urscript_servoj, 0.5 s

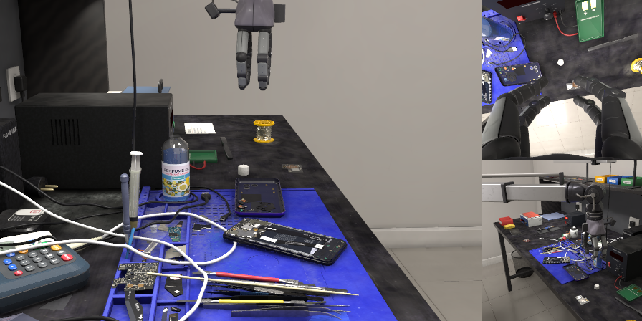R joints -41 257 244 0 -90 52, 790 643 961, 0 0 -100, 98 -19 0, 39, tips 18 -28 146, 18 27 146, -18 27 146, -18 -27 146. Torso joints 877. Camera -198 742 1087, 96 -7 -27, -7 -100 1
servoj([-0.7146, 0.257, 0.244, 0.0014, -1.5739, 0.9016])
rq_move(175)
set_thumb([0.018, -0.028, 0.146])
set_index([0.018, 0.027, 0.146])
set_middle([-0.018, 0.027, 0.146])
set_ring([-0.018, -0.027, 0.146])
set_torso([0.877])

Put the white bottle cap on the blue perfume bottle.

set_index([0.018, 0.028, 0.147])
set_middle([-0.018, 0.028, 0.147])
set_ring([-0.018, -0.028, 0.147])
set_torso([0.848])
